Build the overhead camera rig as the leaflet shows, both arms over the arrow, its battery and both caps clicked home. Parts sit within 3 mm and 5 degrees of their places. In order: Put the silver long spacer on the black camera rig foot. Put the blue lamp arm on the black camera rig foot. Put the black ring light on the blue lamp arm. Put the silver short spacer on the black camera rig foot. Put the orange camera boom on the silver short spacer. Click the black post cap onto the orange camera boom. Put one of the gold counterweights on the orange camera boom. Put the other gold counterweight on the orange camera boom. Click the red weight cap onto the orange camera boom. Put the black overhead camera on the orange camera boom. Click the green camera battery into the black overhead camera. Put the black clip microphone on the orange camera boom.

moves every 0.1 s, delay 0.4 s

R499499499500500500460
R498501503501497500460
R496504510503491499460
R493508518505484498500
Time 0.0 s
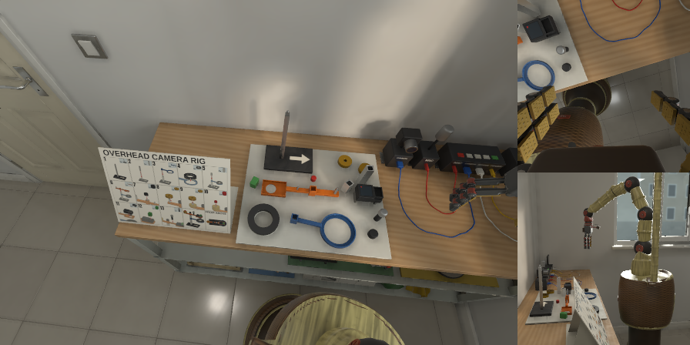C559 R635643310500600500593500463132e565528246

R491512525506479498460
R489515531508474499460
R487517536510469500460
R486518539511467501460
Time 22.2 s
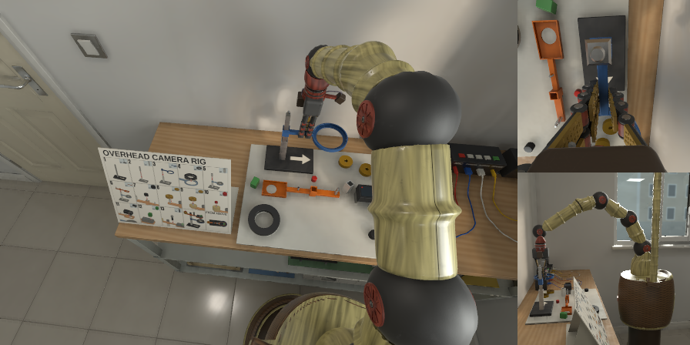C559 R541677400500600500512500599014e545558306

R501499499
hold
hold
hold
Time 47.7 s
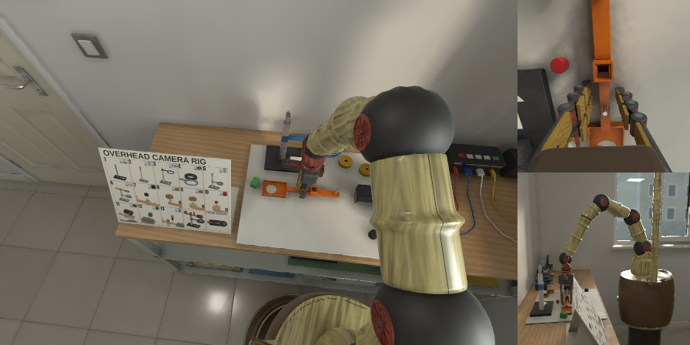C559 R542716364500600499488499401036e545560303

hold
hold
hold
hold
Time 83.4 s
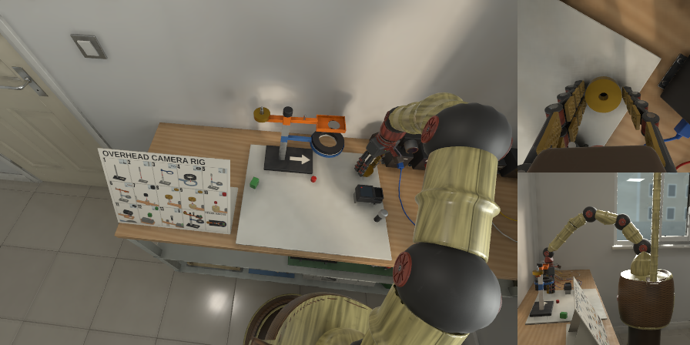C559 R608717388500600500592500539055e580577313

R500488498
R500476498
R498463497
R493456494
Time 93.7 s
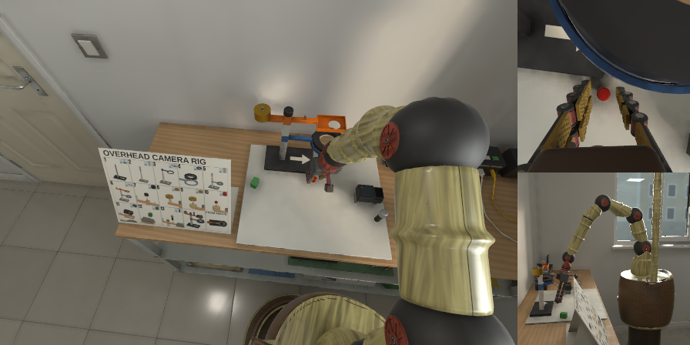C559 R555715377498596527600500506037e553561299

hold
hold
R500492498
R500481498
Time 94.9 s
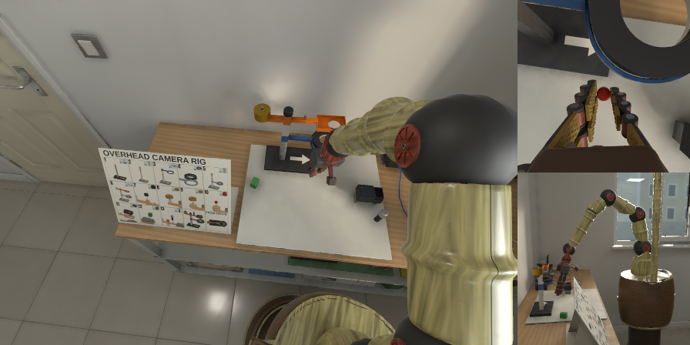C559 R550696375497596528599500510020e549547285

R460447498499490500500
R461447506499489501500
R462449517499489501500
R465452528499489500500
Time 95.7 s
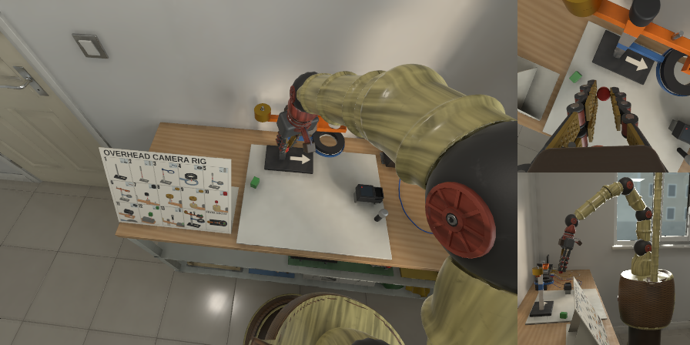C559 R517652376492596525593498537020e541535269

R488487533501494500500
R491497524501496500500
R495504514
R499504505501499501500
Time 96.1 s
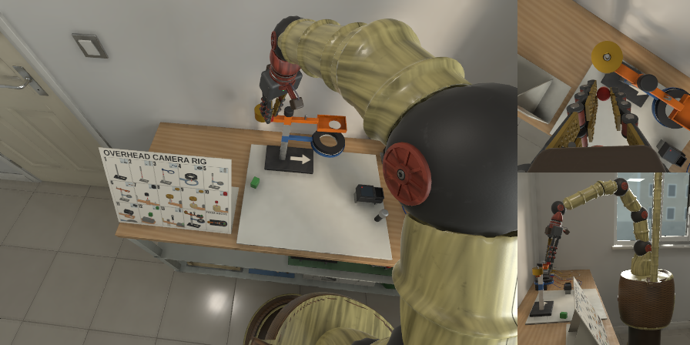C559 R507638394489597523586498550020e537539281

R501501500
hold
hold
hold
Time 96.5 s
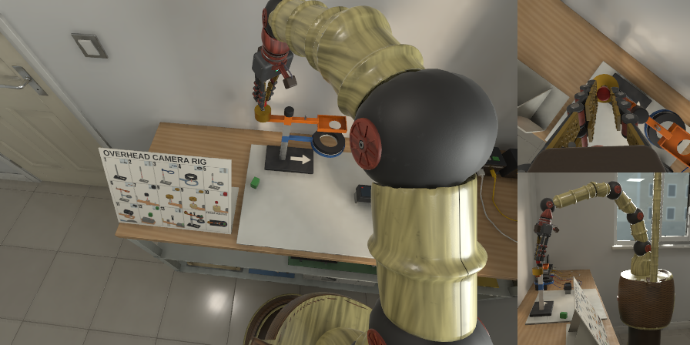C559 R503638403488597522584498555020e535543288

hold
hold
R500501498501500500500
R500503498
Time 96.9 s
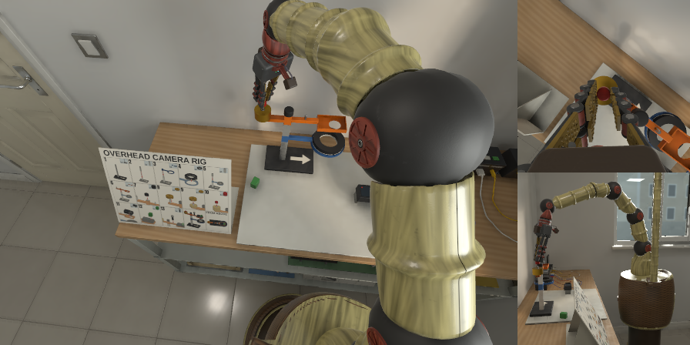C559 R503638404487597523584498555020e535543288

R501504498
R501503498
R501504498
R501505499
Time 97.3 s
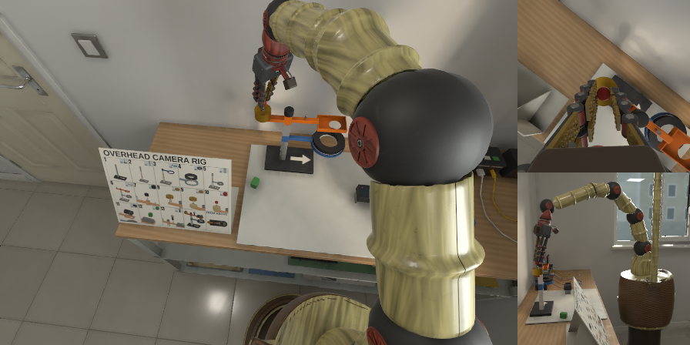C559 R503639404487596523584498555020e535543288

R501506499
R501507498
R501506498
R501507498
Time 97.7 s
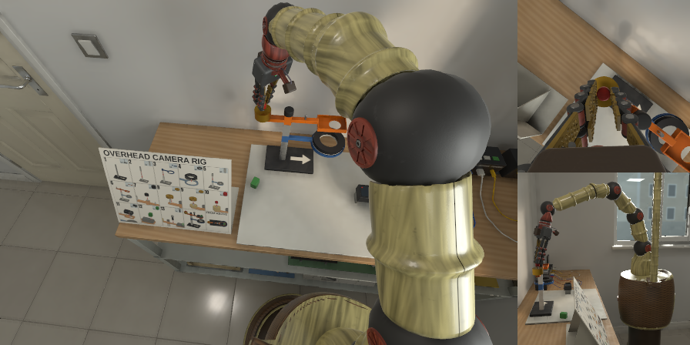C559 R503641404487596523584498555020e535543288

R501508498
hold
hold
R501501498
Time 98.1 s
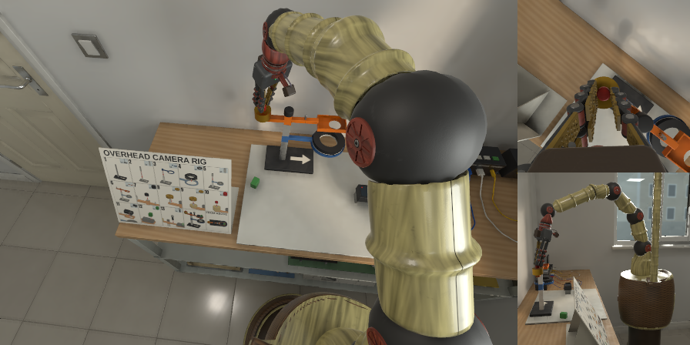C559 R503643404487596524584498555020e535544289

R501496498
hold
R500496497
hold
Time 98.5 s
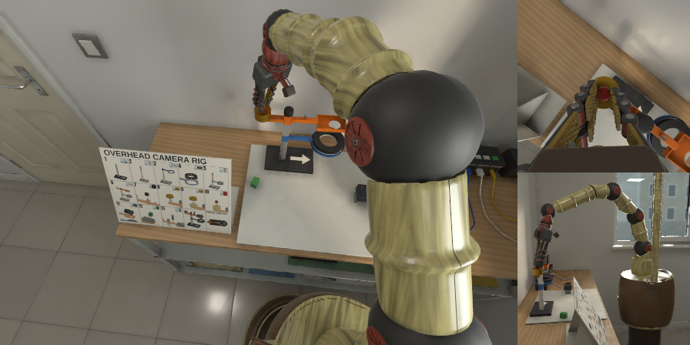C559 R503644405487596524584498555020e535544290

hold
R501496498500500500518
hold
hold
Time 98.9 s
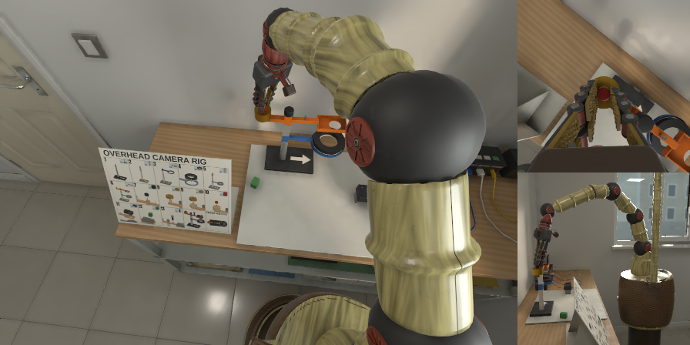C559 R503643404487596523584498555020e535544288

hold
hold
hold
hold
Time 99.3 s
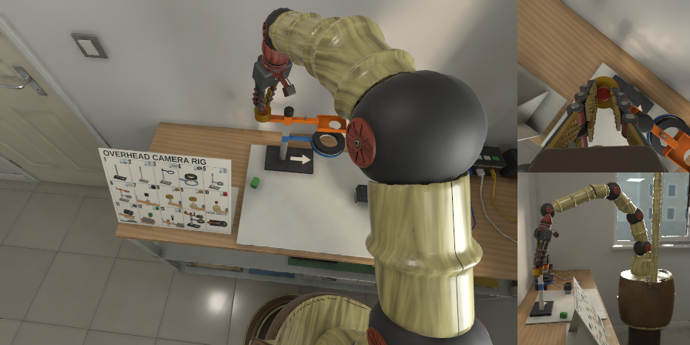C559 R503643403487596523584498555024e535544288

hold
hold
R502487495500500500534
R505478491500499500500
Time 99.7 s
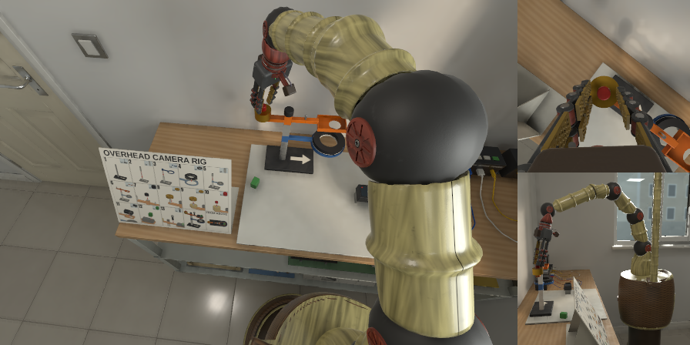C559 R503643404487596523584498555038e535544289

R516477483500497499500
R529486473498493499500
R540498466497490499500
R546510463497488498500
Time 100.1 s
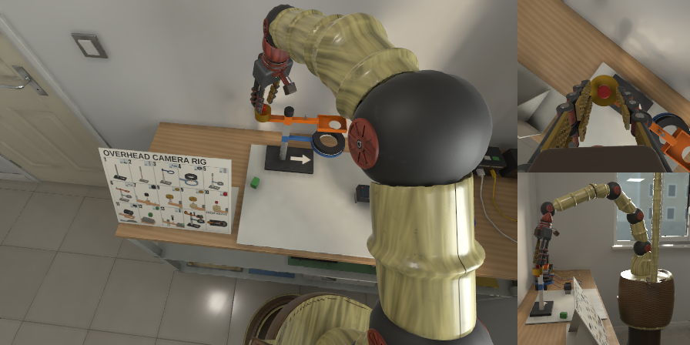C559 R504639402487596523583498555038e536542286

R548517463497488497500
R548518465496487497500
R549520466496487497500
R549522468496487496500
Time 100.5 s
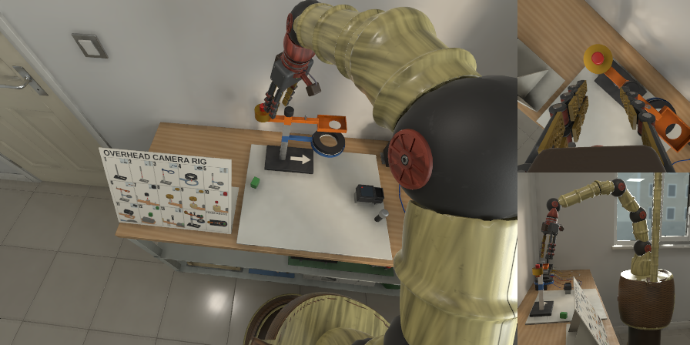C559 R519638390486597519575498566060e542537277

R550525471497487496500
R551526474497487496500
R551529476497487496500
R551530479498487496500
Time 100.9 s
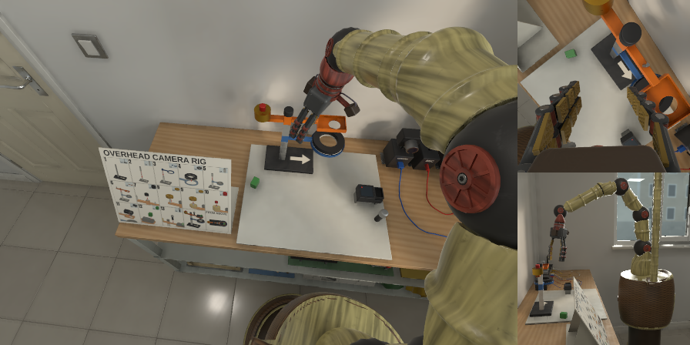C559 R539647376487598512561499579072e549535271

R550533481498487495500
R550534484498487495500
R550535486498488495500
R550536488498488495500
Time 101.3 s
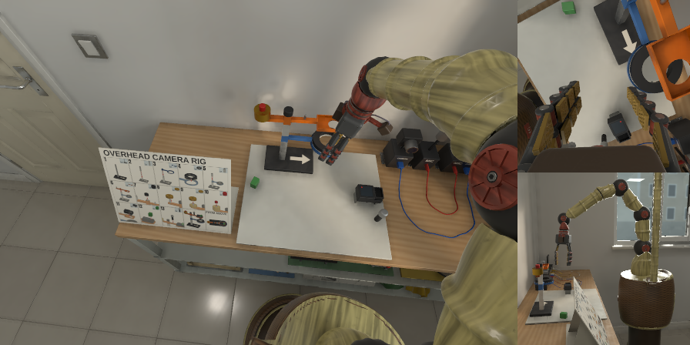C559 R558658367489599507547499588072e553536271

R547534488499488496500
R544533489499489496500
R536530491500491496500
R527529493500493496500
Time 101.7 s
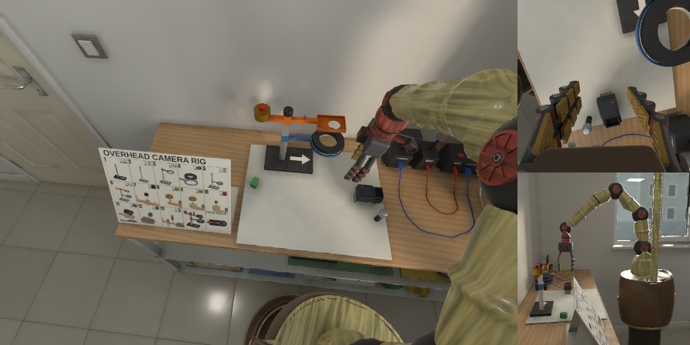C559 R581675360495600502527500596072e562541278

R517526496500496497500
R509522498
R504514499500499499500
R502506499
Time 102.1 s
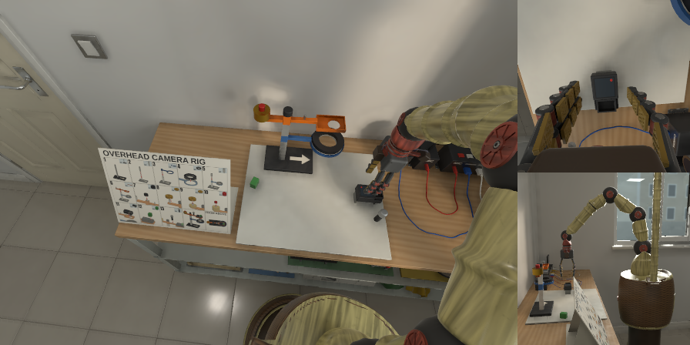C559 R596689356498600500513500599072e569547284

hold
hold
hold
hold
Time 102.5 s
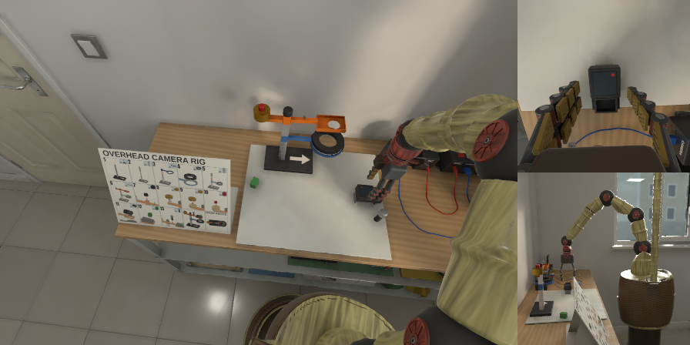C559 R599695356500600500511501599072e571551287

R500499500
hold
R500499500
R500499500
hold
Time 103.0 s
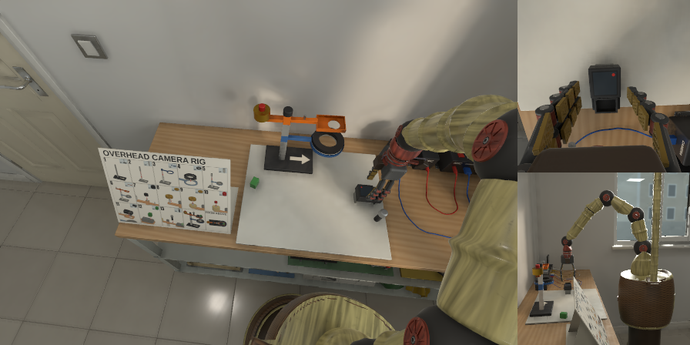C559 R599696356500600500511500599072e571551287

hold
R500507499501500500500
R500516499
R500521499
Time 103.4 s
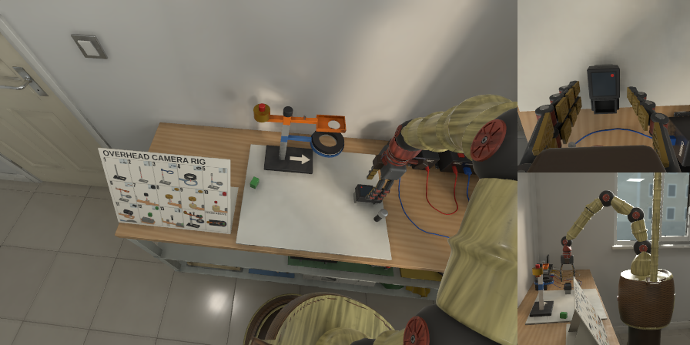C559 R598696356500600500511500599072e571551288

R501518499
R500513498
R500505499
R500500499
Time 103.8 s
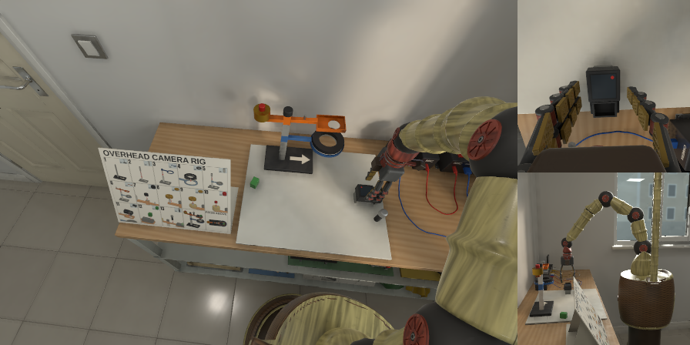C559 R598701357500600500511500599072e572554291

hold
hold
R501499499
hold
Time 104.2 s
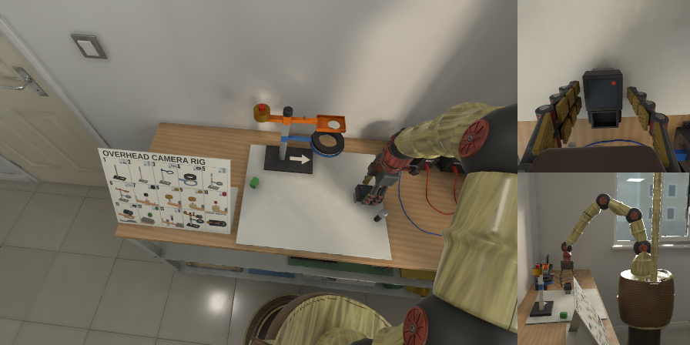C559 R598706356500600500511500599072e573556292

hold
R501498498
Re503497506
R501498498
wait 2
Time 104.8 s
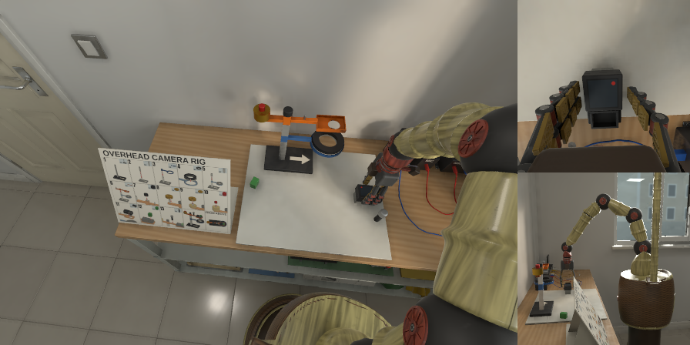C559 R598706356500600500511500599072e573556292

hold
R500498498500500500471
hold
hold
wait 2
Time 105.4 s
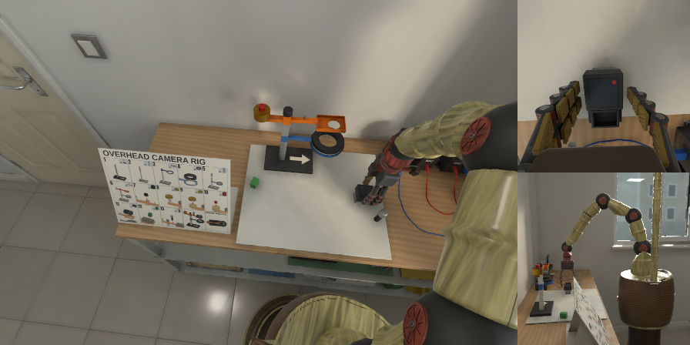C559 R599706356500600500511500599072e573556293

hold
hold
hold
hold
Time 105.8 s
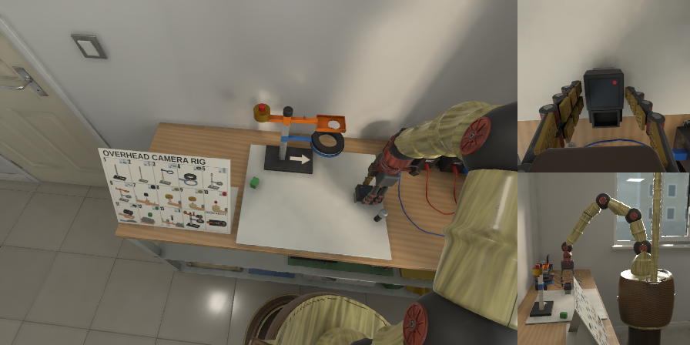C559 R598706356500600500511500599063e573556293

hold
R500493499
R500483499
R500472500
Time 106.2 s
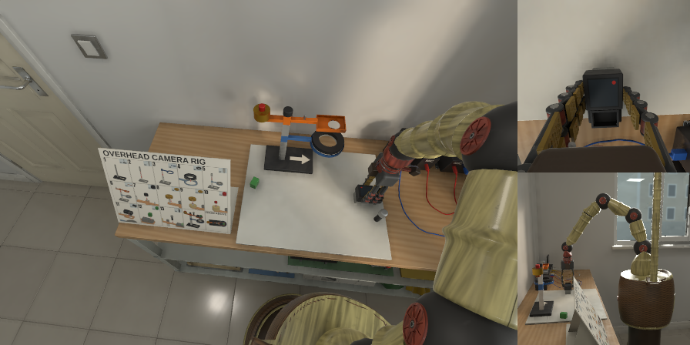C559 R598706356500600500511500599056e573556293

R500465499
R495459501
R488454506
R479451511501500499500
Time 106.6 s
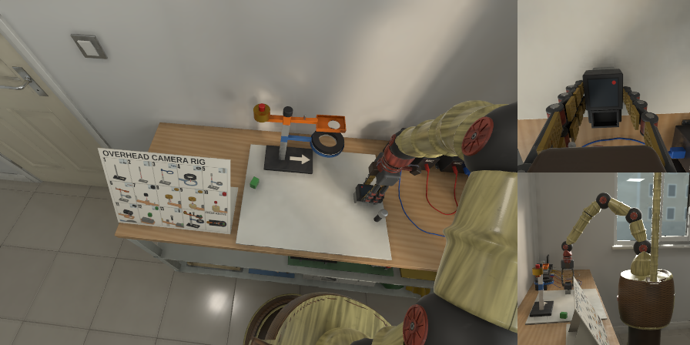C559 R598702356500600500511500599056e572552289

R470451515
R465451517
R464451519500500499500
R465451519
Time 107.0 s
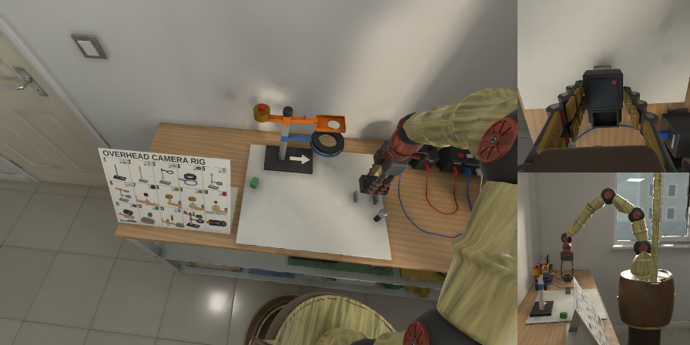C559 R595685358500600501511499599056e566544282

R465451518501500500500
R465452519501500500500
R465453522501500499500
R468460529
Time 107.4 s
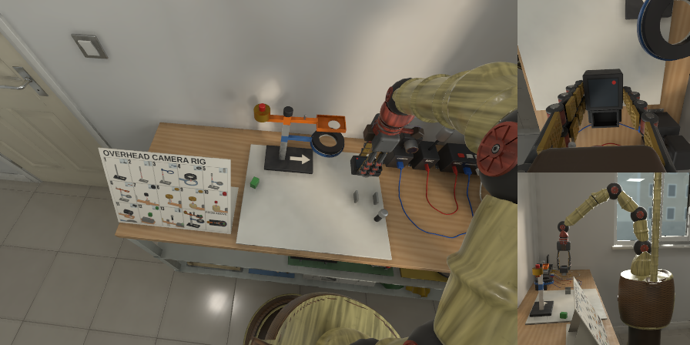C559 R580664366503600502511498599056e558538277

R474470538501500500500
R482482543501500500500
R489493541
R494502532
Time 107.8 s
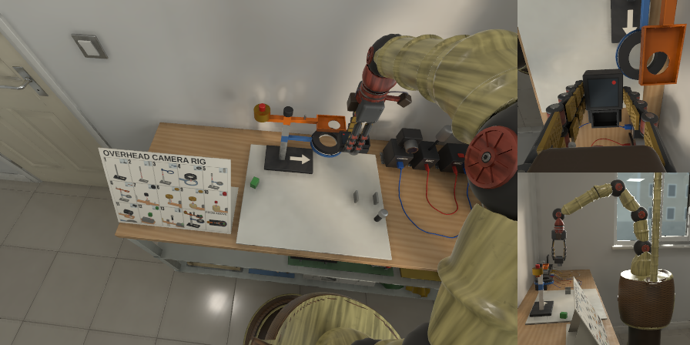C559 R565645376504600503511497599056e552536277

R496508521502500499500
R498509511
R499506502
R501502499
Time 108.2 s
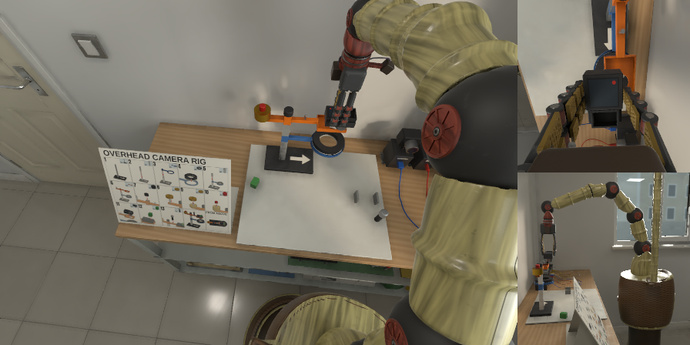C559 R558639393505600502511497599056e551543290

hold
hold
hold
hold
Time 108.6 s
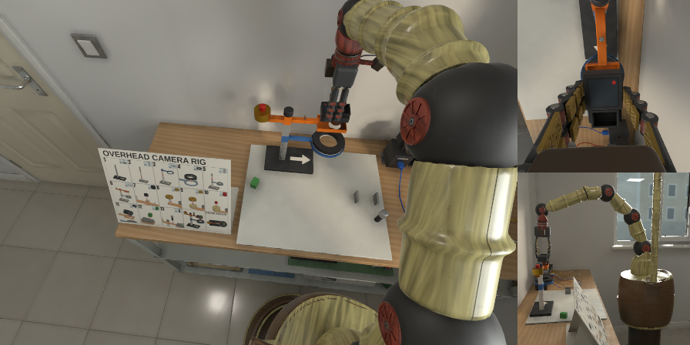C559 R557643397506600504511496599056e550545292

R500502498
R501506498499499500500
R502509499
R503510500500500501500
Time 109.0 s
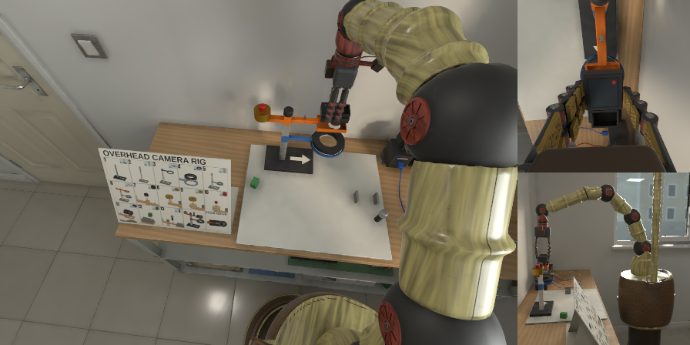C559 R557644398506600504511496599056e550545293

R503513499501500503500
R503515498501500505500
R502510498
R500502498
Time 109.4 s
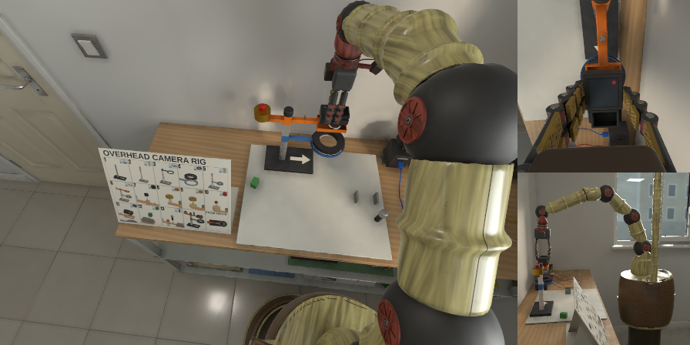C559 R557647398506600503511497599056e551546294

R498498497
R498498496
R499499497500500501500
R500500498498500502500
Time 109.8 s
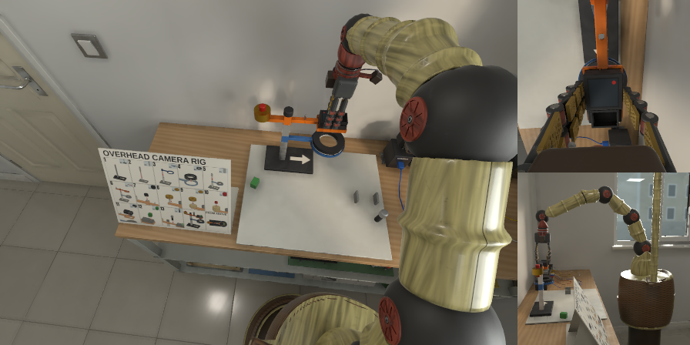C559 R558653398501600503511497599056e552548295

R501502499497499503500
R502504501497499503500
hold
R501500499
